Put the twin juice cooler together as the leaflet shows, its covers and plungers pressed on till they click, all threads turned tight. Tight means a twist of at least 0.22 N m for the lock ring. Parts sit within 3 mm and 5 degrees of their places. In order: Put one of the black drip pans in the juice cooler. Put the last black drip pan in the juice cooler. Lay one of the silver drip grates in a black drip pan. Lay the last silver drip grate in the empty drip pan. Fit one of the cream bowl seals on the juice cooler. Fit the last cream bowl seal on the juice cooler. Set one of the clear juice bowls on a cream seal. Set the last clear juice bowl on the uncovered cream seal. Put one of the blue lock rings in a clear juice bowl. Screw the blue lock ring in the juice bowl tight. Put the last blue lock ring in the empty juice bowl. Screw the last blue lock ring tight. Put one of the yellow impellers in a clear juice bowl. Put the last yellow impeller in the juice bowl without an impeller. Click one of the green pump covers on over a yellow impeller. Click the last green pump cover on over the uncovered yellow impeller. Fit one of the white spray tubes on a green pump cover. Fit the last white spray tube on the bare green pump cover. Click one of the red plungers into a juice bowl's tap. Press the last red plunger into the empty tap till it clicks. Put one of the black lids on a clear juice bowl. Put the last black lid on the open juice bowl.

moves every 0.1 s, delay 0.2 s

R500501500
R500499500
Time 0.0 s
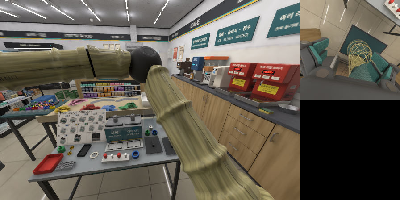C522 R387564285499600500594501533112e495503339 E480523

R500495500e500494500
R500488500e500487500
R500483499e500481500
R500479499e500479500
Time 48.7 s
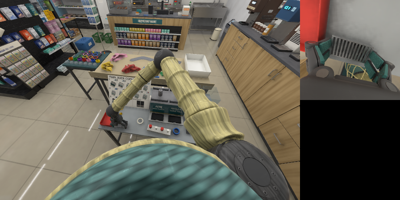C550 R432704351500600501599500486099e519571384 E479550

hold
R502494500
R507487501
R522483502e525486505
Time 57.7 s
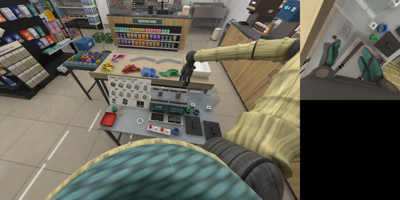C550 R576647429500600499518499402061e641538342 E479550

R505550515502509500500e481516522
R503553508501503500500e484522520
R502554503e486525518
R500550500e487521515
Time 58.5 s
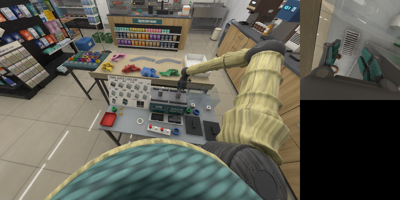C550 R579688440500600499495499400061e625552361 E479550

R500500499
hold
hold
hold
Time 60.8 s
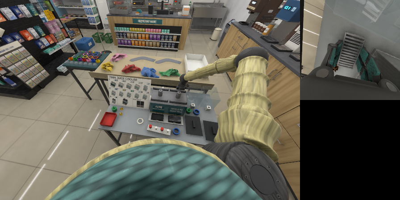C550 R579703441500600501495501400049e620560365 E479550

R499478499
R499462500e512480489
R499451500e516477485
R500447500e517476483
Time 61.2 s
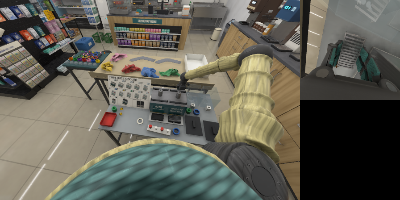C550 R579697440500600501495501400049e621557364 E479550

R499447499e515476483
R497446498e514477483
R493447496499499499500e513479483
R485453488499496499500
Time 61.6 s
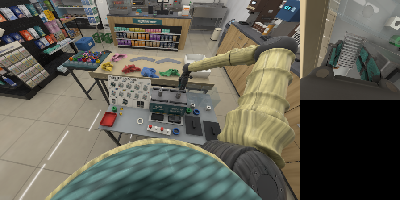C550 R579670440500600501495501400049e630545355 E479550

R476460479500493500500
R468468473500490500500e505482489
R463474469499489500500e501486494
R461478468499489500500e498486496
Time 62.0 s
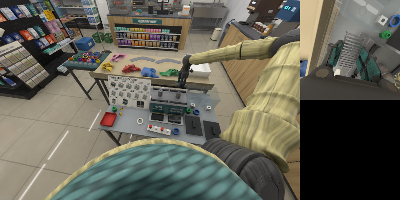C550 R572654434500600502502502400049e634538350 E479550

R460478468499490500500e496485497
R460478467499490500500e494486499
R461478467499489500500e493486500
R461480467499489500500e491485501
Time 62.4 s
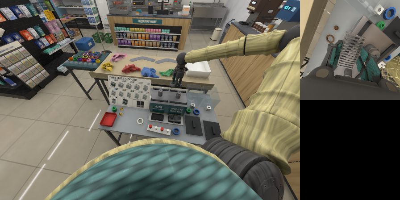C550 R555644420500600501518501402049e633531347 E479550

R460481468499489500500e488484503
R457485469500489500500e482484507
R455490470500489500500e477484511
R453498473499488501500e471487516
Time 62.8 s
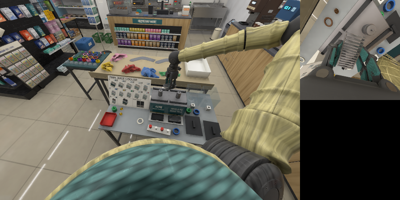C550 R538635406501600501534501406049e629525348 E479550

R452505477499488501500e465489520
R451513480499489500500e459495525
R451518483500489501500e456498526
R452523486500489501500e453501526
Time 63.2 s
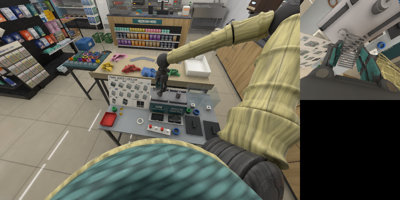C550 R518635395501600501550500413049e616518355 E479550

R453525487500490501500e452505525
R453526488500490501500e451508524
R453526488500490501500e450510523
R452526488500490501500e449512521
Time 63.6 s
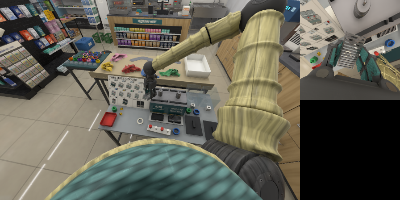C550 R497645389501600501563500422049e596518366 E479550

R452527488500489501500e449514519
R453527488500489501500e449518517
R456530489500490500500e451519515
R464537491500492501500e455524513
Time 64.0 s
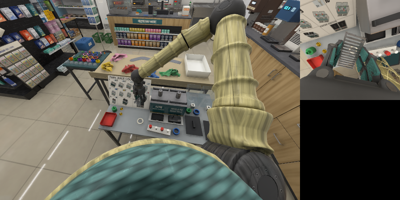C550 R477656384501600500575500434049e573523375 E479550

R473545493501494501500e461529512
R485551496e470533511
R494554499e477535510
R499556500500500501500e481537509
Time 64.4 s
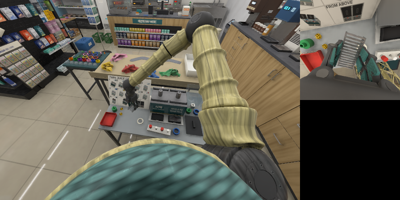C550 R463673380501600501581500442049e553533381 E479550

R500554500e482535507
R500544500e486531505
R500533500e490522503
R500521500e494515502
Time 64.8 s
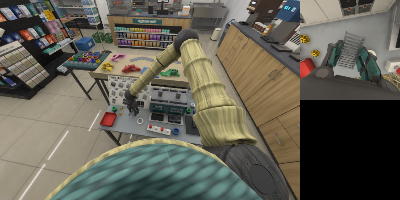C550 R462696380500600500582500442049e544548385 E479550

R500513500
hold
R501503499
hold
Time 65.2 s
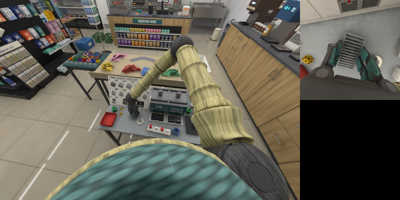C550 R462704380500600501581500442049e541556386 E479550

hold
R500503500500500500511
hold
hold
hold
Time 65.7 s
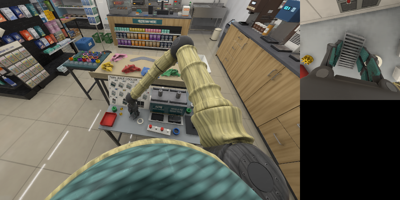C550 R462704380500600501581500442058e541556386 E479550

R500495499
R501486499
R501484499500496500500
R500490500500489500500e503494499
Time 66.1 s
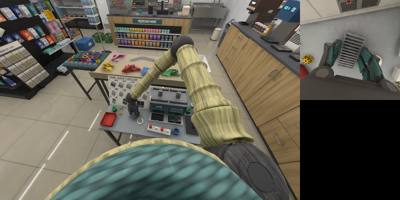C550 R462702380500600501581500442060e541555386 E479550

R500497500500484500540e503499500
R500499499500482500540
R500498499500482500540
R500498499500482500527e502499500
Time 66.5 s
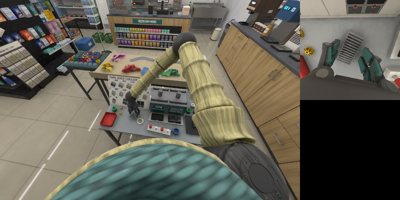C550 R462698380500600501590501457073e543552386 E479550

R501498499500482500500
R501499499500483500500
R500499500500483500500e502500500
R500498500500482499500
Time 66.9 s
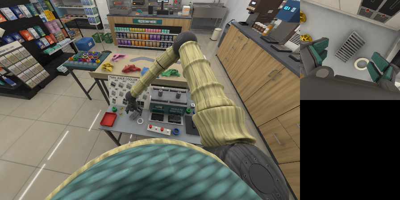C550 R463697380500600501599501484112e543551386 E479550

R501498499500482500500
R501498499500483500500e503499500
R501498499500483500500
R500498500500482500500
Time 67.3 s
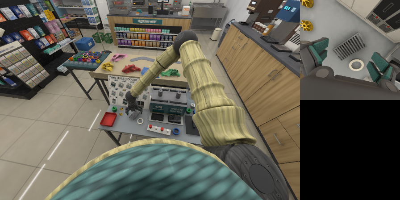C550 R463697379500600501599500511112e543550385 E479550

R500498500500482500500
R501499499500483500500e503500500
R501499499500483500500
R501499499500482500500
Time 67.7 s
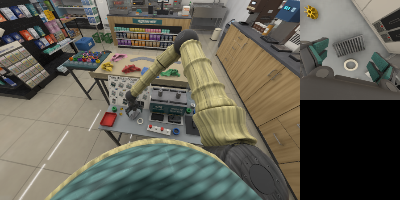C550 R463695379500600501593500537112e544549385 E479550

R500498499500482500500e502499500
R500498499500483500500
R501498499500483500500
R501498499500482500500e503500500
